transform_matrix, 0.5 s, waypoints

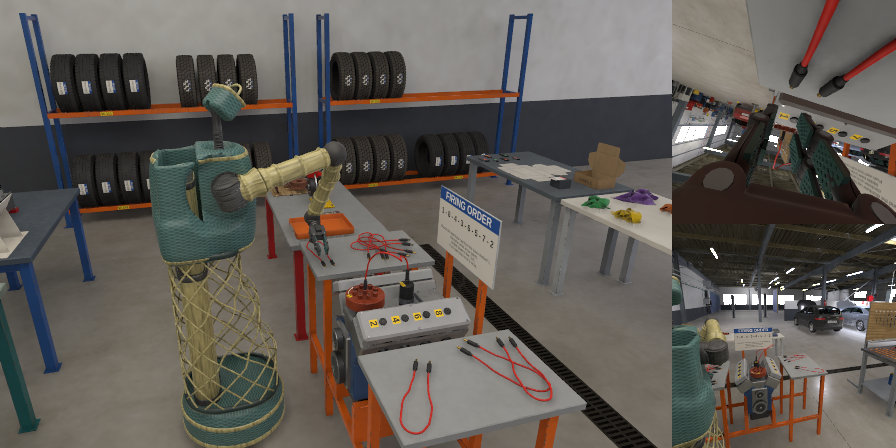R 515 -62 84, 2 -90 -44, 100 3 -1, 28. Base. Camera -33 -2282 1128, 25 90 -37, 96 -27 -1
matrix: -0.017 1.000 0.023 0.515 0.444 0.028 -0.896 -0.062 -0.896 -0.005 -0.444 0.084; gripper: 0.028
base: 0.000 0.000 0.000

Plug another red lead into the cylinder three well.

matrix: -0.022 0.999 0.034 0.515 0.463 0.040 -0.885 -0.065 -0.886 -0.004 -0.464 0.031
